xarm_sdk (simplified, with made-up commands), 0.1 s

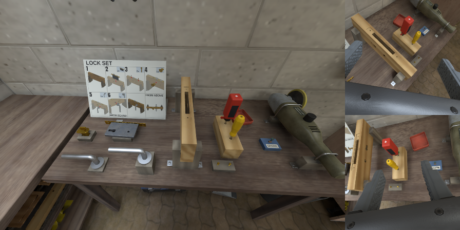R 313 -392 1301, 71 22 -67, 16 -98 -15, 53. L 392 95 1342, 42 -67 -61, -83 -56 5, 110. Base. Head 2 44. Camera 122 3 1342, 72 3 -69, 3 -100 0
right.set_servo_cartesian([312.7, -392.1, 1300.7, -167.0, -46.7, -0.3])
right.set_gripper_position(410)
left.set_servo_cartesian([392.2, 94.7, 1342.1, 175.7, -52.3, -52.7])
left.set_gripper_position(850)
base.move(0.0, 0.0, 0.0)
head.move(2.0, 44.0)

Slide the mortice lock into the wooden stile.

right.set_servo_cartesian([342.8, -389.7, 1283.0, -168.5, -45.2, -0.2])
right.set_gripper_position(348)
left.set_servo_cartesian([410.2, 99.7, 1319.3, 171.5, -50.7, -41.0])
base.move(0.2, -0.1, 0.0)
